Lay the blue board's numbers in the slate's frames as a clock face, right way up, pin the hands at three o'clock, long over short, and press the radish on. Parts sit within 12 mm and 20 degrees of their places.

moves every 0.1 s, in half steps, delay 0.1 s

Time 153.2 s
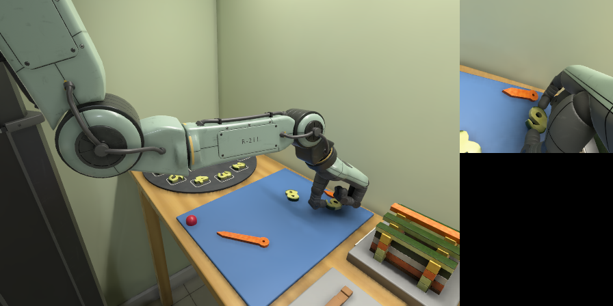C527 R563599369502600500599498517024t522527629i522586630m508553580r487550572e453533328

R500478500
hold
R500500500
hold
R497498503
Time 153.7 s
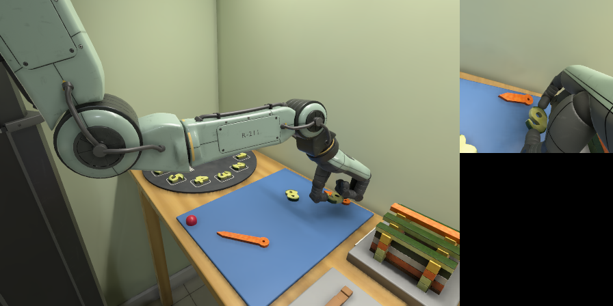C527 R563595369502600500599498517023t522527628i522586630m508553581r487550572e453533328

R481488517502496499500
R459482535502494499500
R432482559503490501500
R410488577503486501500
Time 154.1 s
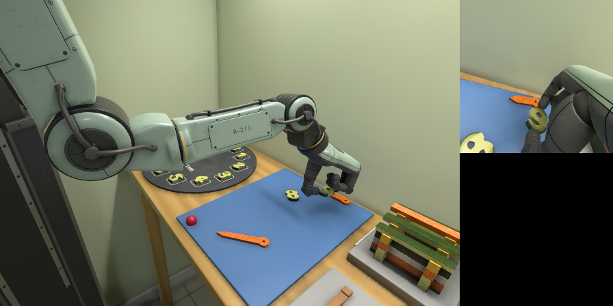C527 R557592375502600501598498520023t522527628i522586630m508553581r487550572e450534327

R403494586504484501500
R403498586505484502500
R403500586506484504500
R403500586506484504500
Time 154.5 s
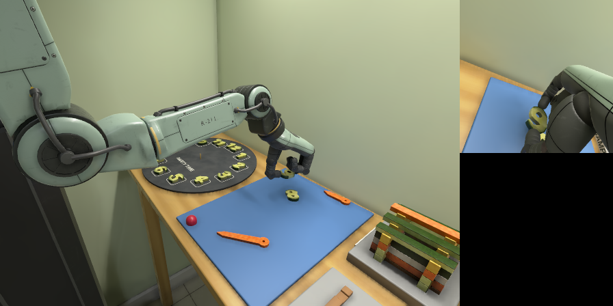C527 R538591391502600504595497530023t522527628i522586630m508553581r487550572e440535325

R403500586505484502500t500502500
R403502586505484502500
R403502586506484504500m500500499r500500499
R403500588506484504500
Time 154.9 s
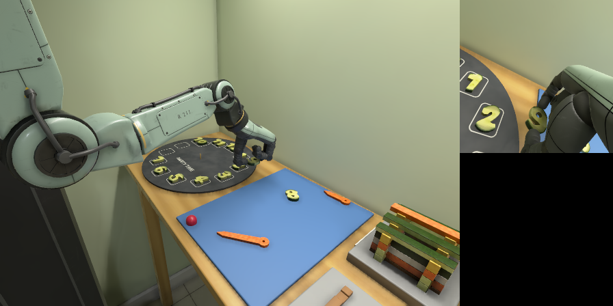C527 R514591413500600507591497542023t522527629i522586630m508553581r487550572e436536324

R402500589506484504500
R403500588506484504500
R402502589506484504500
R403500588504484505500
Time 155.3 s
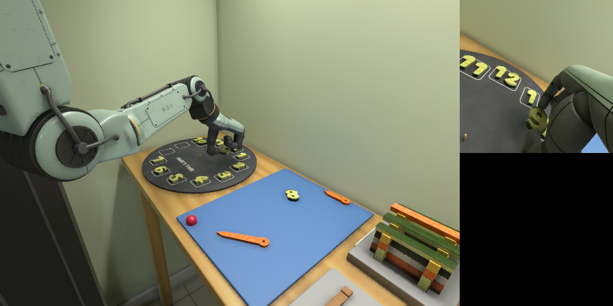C527 R495591430497600510586497551023t522527629i522586630m508553581r487550571e436535327

R403500586504484505500
R402500589506484504500
R402504589506484504500
R405510588504484505500
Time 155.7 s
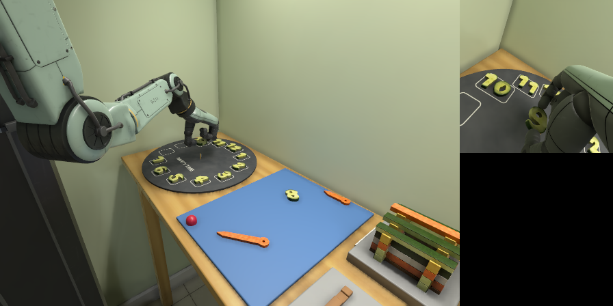C527 R470591451494599512578497562023t522527629i522586630m508553581r487550571e436534336

R413520579504484505500
R426530568503486503500
R450532547503492503500
R473528526503496503500
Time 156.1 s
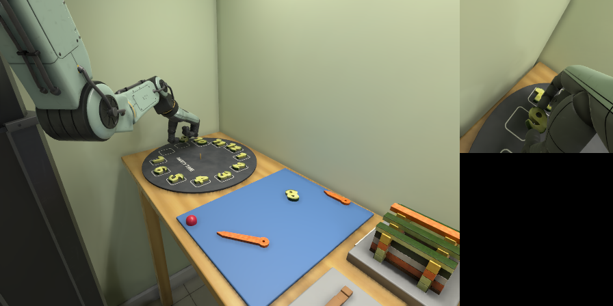C527 R454595466491599513572498570023t522527629i522586630m508553581r487550571e434531349

R489524510
R497520503
R500514500
R502510499
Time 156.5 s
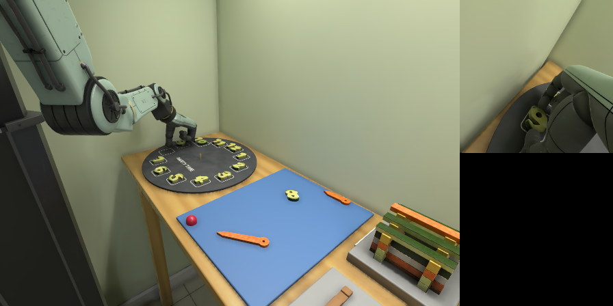C527 R450601470489598514571498571023t522527629i522586630m508553581r487550571e434530353

Rm500500501r500500501
hold
R500500500
hold
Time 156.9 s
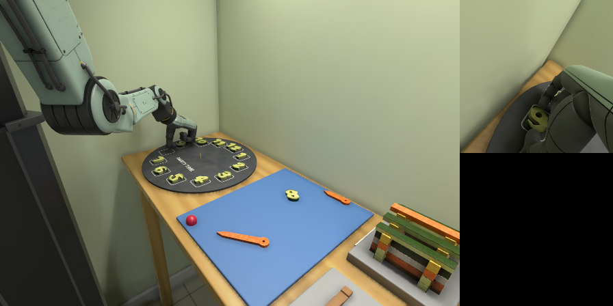C527 R450602470489598514571498571023t522527629i522586630m508553581r487550572e434530353

Rt500501500i500498500
Ri500499500
R500502500t500499500i500501500
R500500500
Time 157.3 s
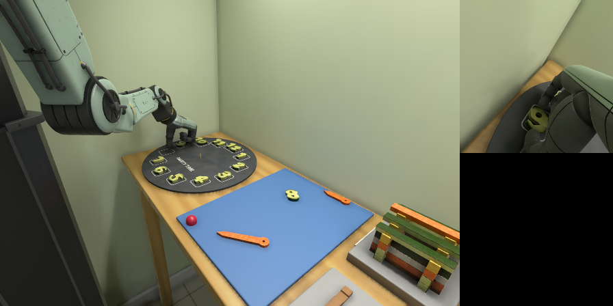C527 R450602470489598514571498571024t522527629i522586631m508553581r487550572e434530353

Rt500499500i500501500
R500496500t500498500i500501500
R500494500t500496500i500503500
R500488500t499495504i499505504m500500502r500499502
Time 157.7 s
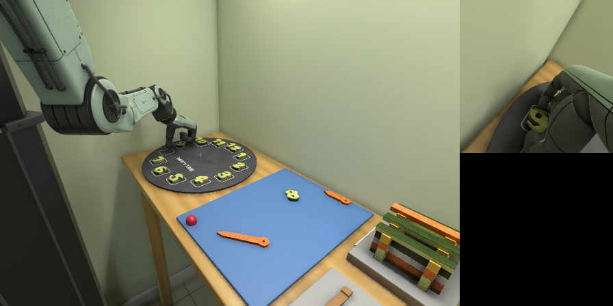C527 R450602470489598514571498571027t522525629i522588631m508553581r487550572e434530353

R499482498m500499505r500499505
R500476500m500499506r500499505
R503472497m500500505r500499504
R518468483499506498500
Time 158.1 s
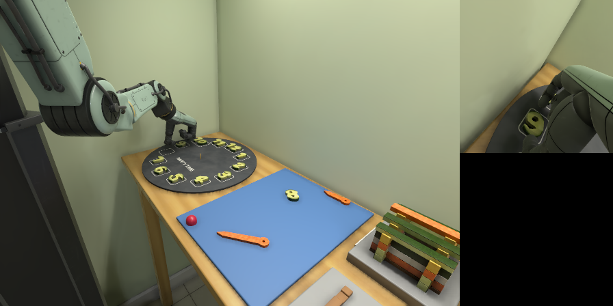C527 R450598470489598514571498571033t521520633i521592635m508552587r487549577e434530352

R538470462497512499500m500500502r500500502
R563476436497522499500
R585484416497530497500
R595492406494532496500
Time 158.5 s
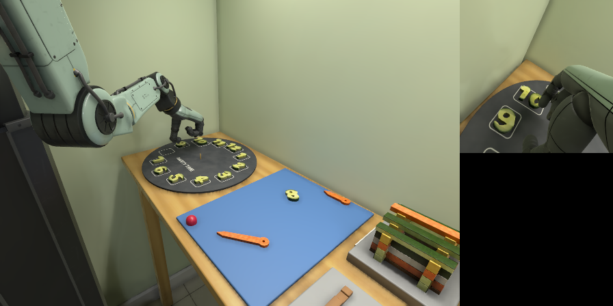C527 R461592459492599514579498561033t521520633i521592635m508552590r487548580e435532345

R597496405494532496500
R595500408495532498500
R597502405492534496500
R597500405492534496500
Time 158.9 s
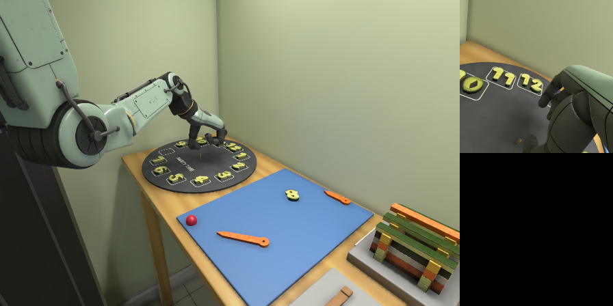C527 R479591441496599512590498543033t521520633i521592635m508552590r487549580e436535333

R597500405493532498500
R597502407493532498500
R597502405492534496500
R598500405492534496500
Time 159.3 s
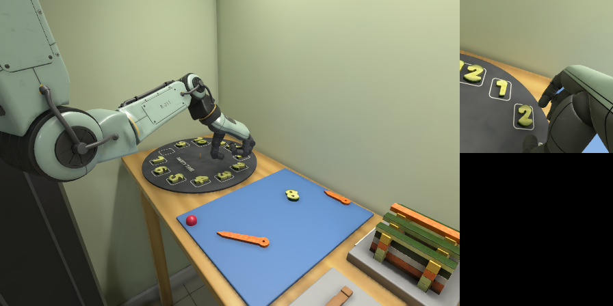C527 R503591417500600508599499517033t521520633i521592635m508552590r487549580e436535327

R597502407493534498500
R597504407493534498500
R597506407493532498500
R591512414493530498500
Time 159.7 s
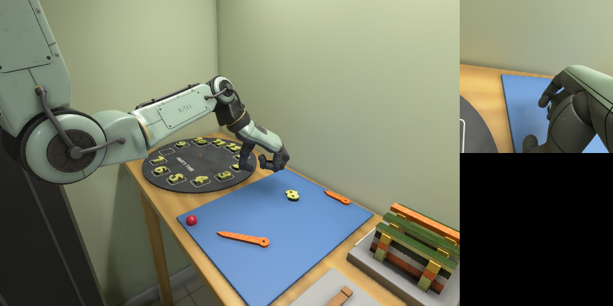C527 R524591396501600503600499492033t521520633i521592635m508552590r487549580e438535326

R578518427493526498500
R556522447495520498500
R534518469497512497500
R516512486
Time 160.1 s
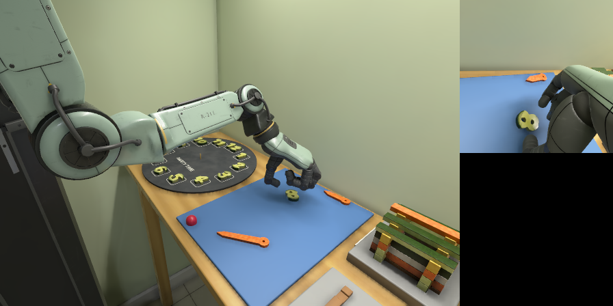C527 R539595382501600500597499475033t521520633i521592635m508552590r487549580e443535329

hold
R500500500
hold
R500502500t500502497i500498497
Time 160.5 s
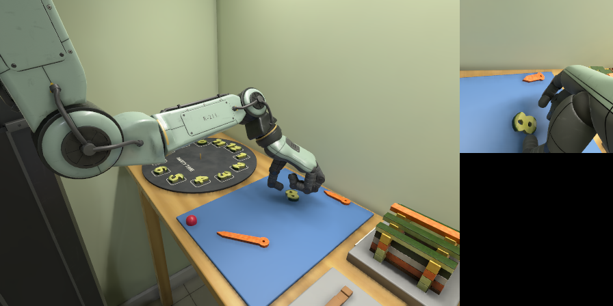C527 R540596381502600499597498474033t521520633i521592635m508552590r487549580e443535329

R500510500500502500500t501505496i501495496
R500520500
R500524500t501503498i501496498
R500526500
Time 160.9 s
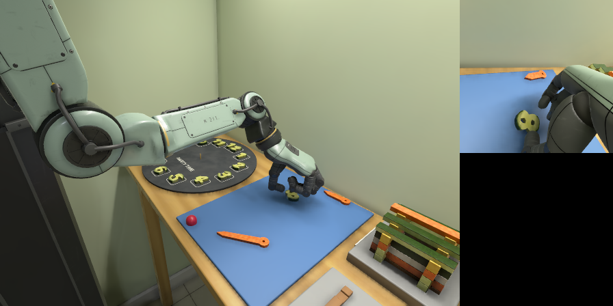C527 R540598381502600499596498473027t522524629i522588631m508552590r487549580e444535329

R500522500t500501500i500499500
R500516500t500501500
R500508500
hold
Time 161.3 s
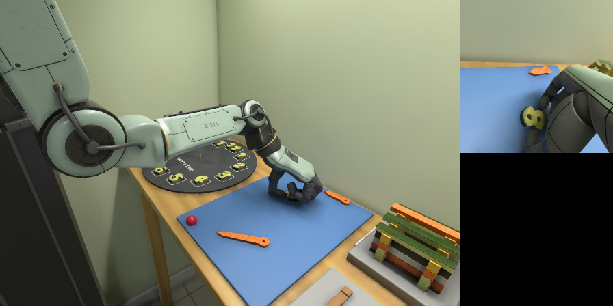C527 R540603381502600499596497473024t522526628i522586630m508552590r487549580e444534330

R499504498
hold
Rt500502500i500498500
R499506498t500505500i500495500
hold
Ri500495500
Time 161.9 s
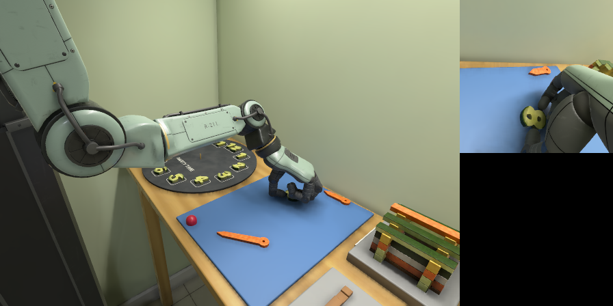C527 R540603381503600500596497473021t522528628i523584630m508552590r487549580e444534330

R498504501i500496501
Rt500502501i500496501
Rt500503501i500496501
Rt501500500i500499500
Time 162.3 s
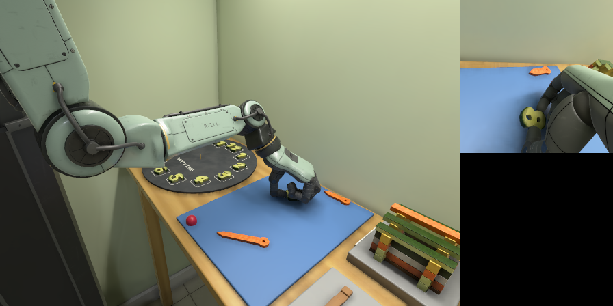C527 R540603381503600499596497473016t522531629i523579630m508552590r487549580e444534330

Rt501501499i501498499m500500497r500500497
Rm500499496r500500496
Rt500503499i500496499m500500496
Rm500500496r500500497
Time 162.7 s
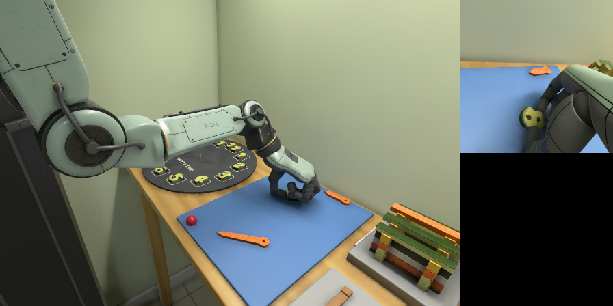C527 R540603381503600499596497473014t522532628i524579630m508552587r487549577e444535330

Rm500500496r500500497
hold
R499502498m500501497r500501497
R499498498
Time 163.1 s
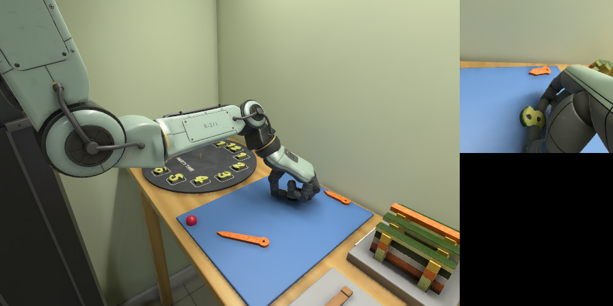C527 R540603381503600499596497473013t522533628i523578630m508552582r487549573e444534330

R499492498
R500482500
R500474500
R500468500
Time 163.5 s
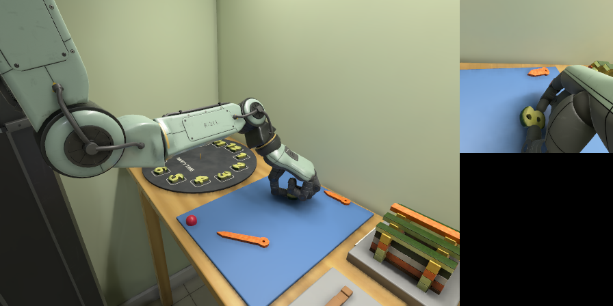C527 R540601381502600499596497473014t522533628i523578630m508553580r487550571e444535329

R500466500
R500476500
hold
hold
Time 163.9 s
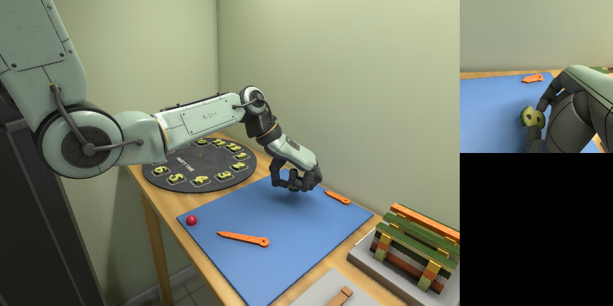C527 R540595381503600499596497473014t522533628i523578630m508553580r487550571e443535329

hold
R478490516500486500500
R453480535500470500500
R425482558500452500500
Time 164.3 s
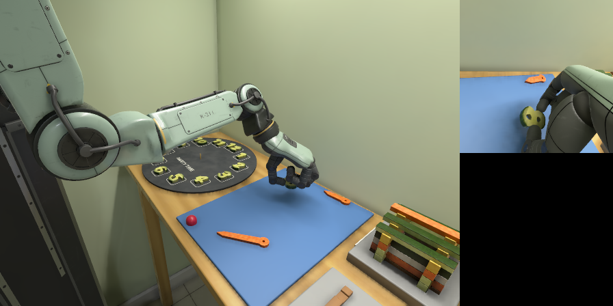C527 R537593384502600499598497480014t522533628i523578630m508553580r487550571e442535328

R403488574500436500500
R394494579501430502500
R393498581501428502500
R393500581501428502500
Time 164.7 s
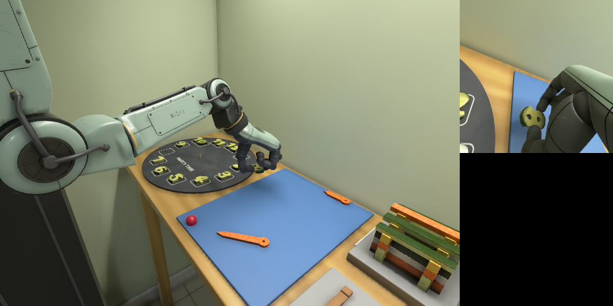C527 R516591400503600500596497527014t522533628i523578630m508553580r487550571e434536321

R393500581501430502500
R393500583503430503500
R391500584503428503500
R391502582501428504500
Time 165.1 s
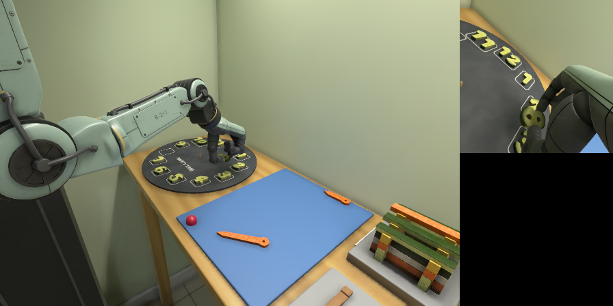C527 R492591418503600500568498573014t522533628i523578630m508553580r487550571e431536317

R393502581501428504500
R393500583503428503500
R393500583503430503500
R391504584501428504500
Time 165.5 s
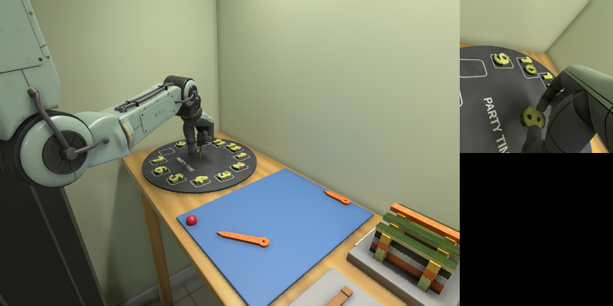C527 R469591436502600501521498598014t522533628i523578630m508553580r487550571e434536323

R393508583501430504500
R405520575501436504500
R420532563501446504500
R445534542501464502500
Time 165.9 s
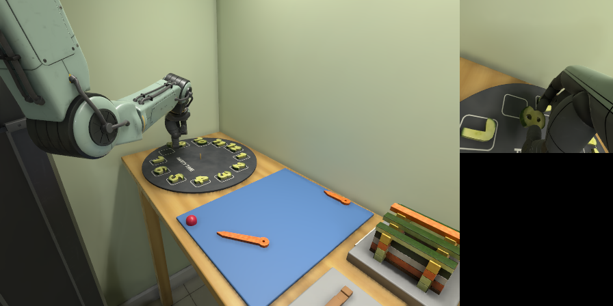C527 R447594453500600501471499596014t522533628i523578630m508553580r487550571e438534339

R468530524501480502500
R486526509501490504500
R498522501
R502514499
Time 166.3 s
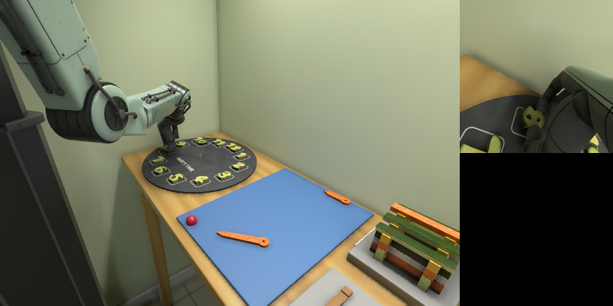C527 R440601457499600501457498590014t522533628i523578630m508553580r487550571e439531348

R501508502
hold
hold
hold
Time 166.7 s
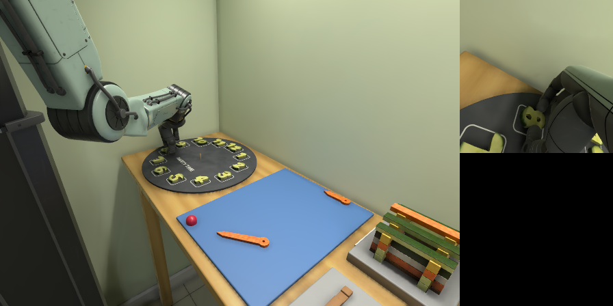C527 R440603457499600502458498591014t522533628i523578630m508553580r487550571e439531349

R499502498t500501500i501497499
Rt500501500i500499500
Rt500499500i500501500
R500500500
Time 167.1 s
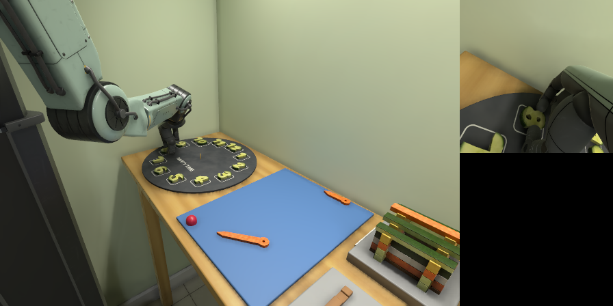C527 R440603457499600502458498591014t522533629i523579631m508553580r487550571e439531349

R500498500t500499500i500501500
R500494500t500498500i500501500
R500488500t500496500i499503500
R500482500t500494500i499507500m500500503r500499502
R500476500t500497500i499505500m500499506r500499505
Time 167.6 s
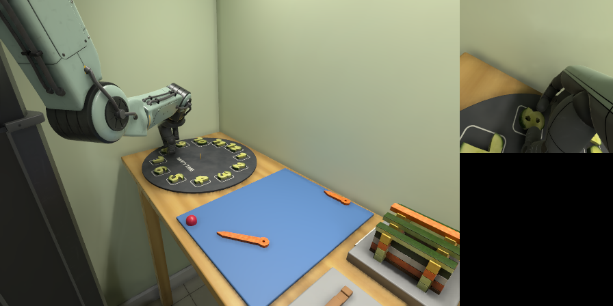C527 R440601457499600502458498591018t522530629i523581631m508553580r487550571e439531348

R504472499500502500500m500500507r500499506
R521470488498512501500m500500505r500500505
R544470474497526503500m500500503r500500503
R572474456498546507500m500500502r500500502
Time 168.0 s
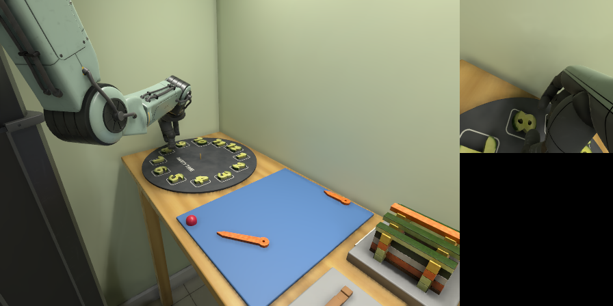C527 R442595456499600502461498592023t522527629i522586631m508553588r487548578e439532346

R599480443499562511500
R611490434499570511500
R613496434499570511500
R612500432501570510500
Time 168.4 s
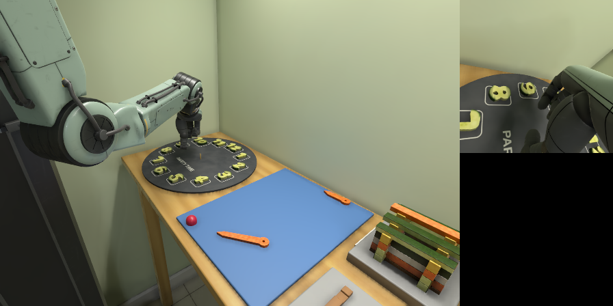C527 R462591445492600503503497600023t522527629i522586631m508553589r487548579e438535333

R612502432501570510500
R610502433503572509500
R610502433504572507500
R609502431506570506500
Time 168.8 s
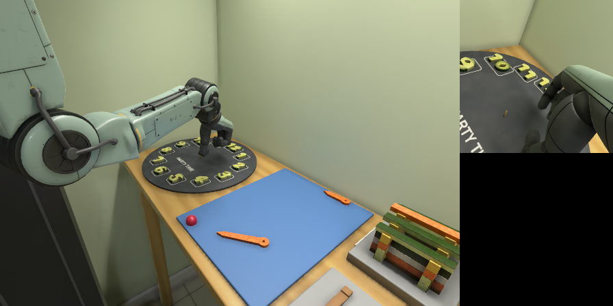C527 R486590430486598511554498584023t522527629i522586631m508553589r487548579e435536324

R610502433508570504500
R610502433508570504500
R608502433510572503500
R608502433509572501500
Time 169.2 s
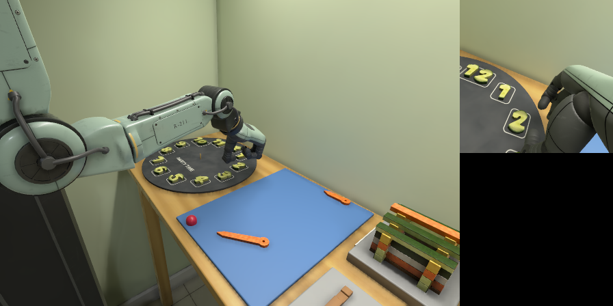C527 R510591416489596524590499544023t522527629i522586631m508553589r487548579e433536321

R608502433508570499500
R608500433509570497500
R606502434509572497500
R607504436509572495500
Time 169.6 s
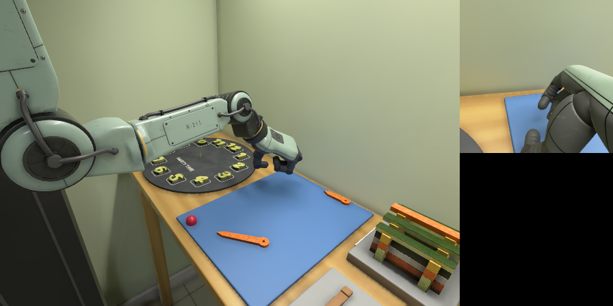C527 R534591401504594534600499492023t522527629i522586631m508553589r487548579e437536323

R605506436509572495500
R596512442506566494500
R584516450506558492500
R560518467504542494500
